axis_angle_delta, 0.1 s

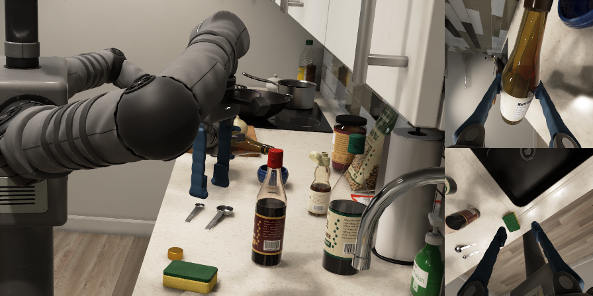R 346 -248 237, 0 0 -100, -68 -73 0, 60. L 593 531 91, 60 73 -31, -22 -22 -95, 70. Camera 100 -1273 601, 24 93 -27, 97 -23 6

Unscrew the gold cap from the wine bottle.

right position: 0.0 0.0 0.0; rotation: 0.61 -0.73 -0.32 0.1
left position: 0.0 -0.1 0.3; rotation: 0.64 0.77 0.00 0.7; gripper: 6.1
